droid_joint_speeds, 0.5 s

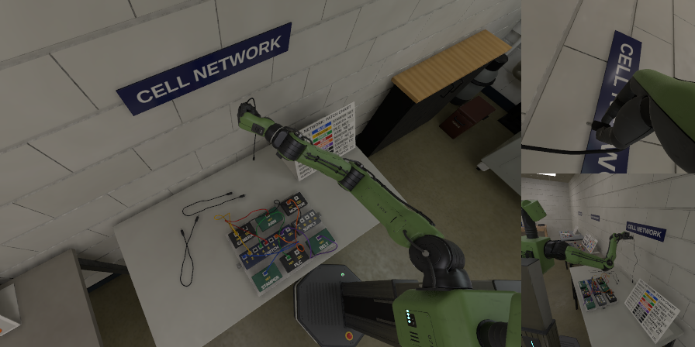R joints 36 56 91 -52 -32, 591 -634 1460, 24 -96 -14, 95 20 24, 1, tips 17 34 125, 17 57 126, 7 44 64, -10 42 57. Torso joints 910. Base. Camera 541 -81 2116, -1 -42 -91, -100 -3 2

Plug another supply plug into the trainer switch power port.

[-0.05, -0.06, -0.10, 0.01, -0.01, 1.00, 0.000, 0.000, 0.000, 0.000, 0.000, 0.000, 0.000, 0.000, 0.000, 0.000, 0.000, 0.000, 0.000, 0.000, 0.000, 0.000]
